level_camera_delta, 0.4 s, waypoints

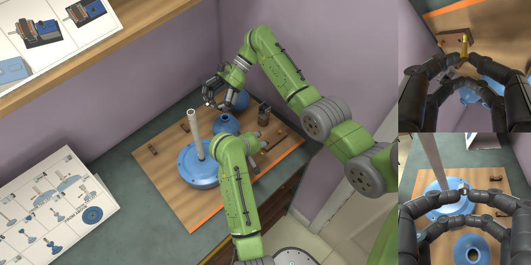R -50 699 586, -66 57 -49, -60 0 80, 7, tips 18 -12 130, 18 12 131, -18 6 131, -18 -6 131. L 86 804 494, 36 77 52, -84 51 -17, 6, tips 19 10 146, 18 -12 146, -18 -4 145, -18 5 145. Base. Camera 1786, -10 82 57, 99 12 0

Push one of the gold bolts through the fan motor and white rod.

R501573460496500504493t500502499i500496498m500496498r500504498 L436494457478460460494t500472483i500541472m500537471r500464472 B500500500
